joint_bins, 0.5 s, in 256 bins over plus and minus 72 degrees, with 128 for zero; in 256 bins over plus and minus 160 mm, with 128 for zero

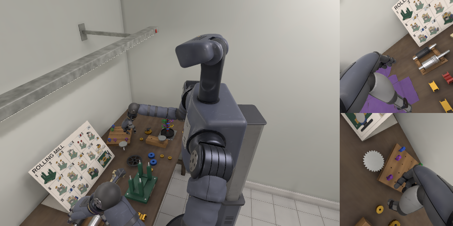R joints 2 37 4 96 26 -80 1, 449 -465 102, -30 -16 -94, 95 -10 -29, 16, tips 15 25 124, 15 68 125, 7 44 74, -10 40 66, -21 39 60. L joints 15 42 -10 131 43 -91 19, 455 239 289, 0 0 -100, -95 30 0, 96, tips 15 12 123, 21 -106 124, 4 -106 125, -13 -107 122, -28 -104 102. Torso joints 844. Base. Camera 190 622 981, -1 -84 -55, -100 0 1

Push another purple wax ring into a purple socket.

145 122 121 107 124 135 128 43 128 128 128 128 128 128 128 128 128 128 128 128 128 128 128 128 128 128 128 128 128 128 255 128 128 128 128 128 128 128 128 128 128 128 128 128 128 128 128 128 128 128
